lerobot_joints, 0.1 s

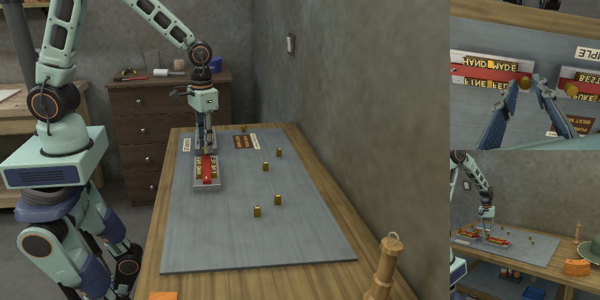R joints 7 18 10 116 -4 46 161, 447 8 82, 0 0 -100, -40 92 0, 31. Torso joints 416. Base. Camera 460 -929 517, 5 90 -44, 100 -7 -3
{"j1.pos": 7.5, "j2.pos": 18.0, "j3.pos": 9.7, "j4.pos": 116.5, "j5.pos": -4.0, "j6.pos": 45.8, "j7.pos": 160.9, "grip.pos": 23, "t1.pos": 415.9, "forward.pos": 0.0, "left.pos": 0.0, "turn_left.pos": 0.0}

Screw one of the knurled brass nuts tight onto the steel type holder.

{"j1.pos": 10.5, "j2.pos": 18.3, "j3.pos": 13.2, "j4.pos": 116.5, "j5.pos": -5.7, "j6.pos": 45.8, "j7.pos": 141.4, "grip.pos": 23, "t1.pos": 415.9, "forward.pos": 0.0, "left.pos": -0.1, "turn_left.pos": 0.0}
